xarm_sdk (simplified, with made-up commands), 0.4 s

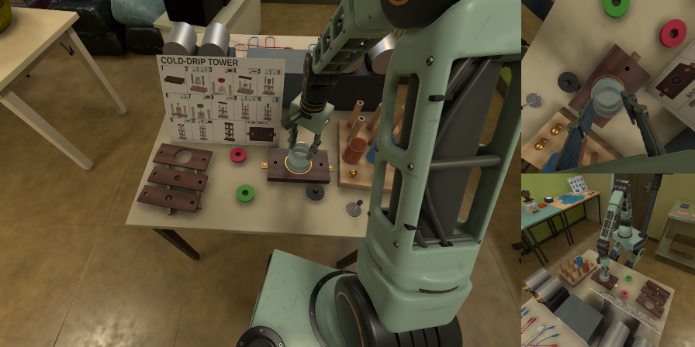R 443 173 111, 0 0 -100, 34 94 0, 55. Base. Camera -16 156 696, 49 16 -86, 32 -95 0
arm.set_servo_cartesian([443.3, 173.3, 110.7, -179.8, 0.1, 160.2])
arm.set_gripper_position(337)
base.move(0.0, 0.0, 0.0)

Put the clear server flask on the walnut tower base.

arm.set_servo_cartesian([442.3, 173.0, 106.1, -179.8, 0.1, 160.2])
arm.set_gripper_position(279)
base.move(-0.1, 0.1, 0.0)
